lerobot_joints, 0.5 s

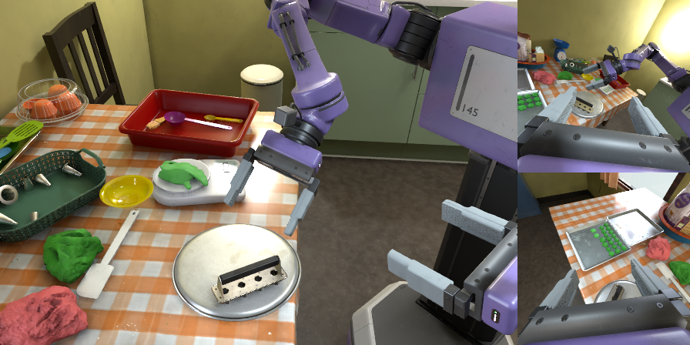R joints 118 45 60 113 38 55 45, 615 -125 245, 76 19 -62, 39 -90 20, 94. L joints 129 36 28 84 64 -82 98, 565 115 338, -2 -99 -13, -98 0 18, 94. Torso joints 701. Camera 969 287 712, -53 -62 -58, -76 64 1
{"right_j1.pos": 117.7, "right_j2.pos": 45.3, "right_j3.pos": 60.3, "right_j4.pos": 113.2, "right_j5.pos": 38.0, "right_j6.pos": 54.6, "right_j7.pos": 45.1, "right_grip.pos": 100, "left_j1.pos": 129.4, "left_j2.pos": 36.4, "left_j3.pos": 27.9, "left_j4.pos": 84.0, "left_j5.pos": 64.1, "left_j6.pos": -82.1, "left_j7.pos": 98.3, "left_grip.pos": 100, "t1.pos": 701.4}

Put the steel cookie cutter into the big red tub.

{"right_j1.pos": 110.1, "right_j2.pos": 45.5, "right_j3.pos": 74.7, "right_j4.pos": 114.8, "right_j5.pos": 32.9, "right_j6.pos": 84.9, "right_j7.pos": 50.0, "right_grip.pos": 100, "left_j1.pos": 129.4, "left_j2.pos": 36.4, "left_j3.pos": 28.0, "left_j4.pos": 83.9, "left_j5.pos": 64.1, "left_j6.pos": -82.1, "left_j7.pos": 98.3, "left_grip.pos": 100, "t1.pos": 701.4}
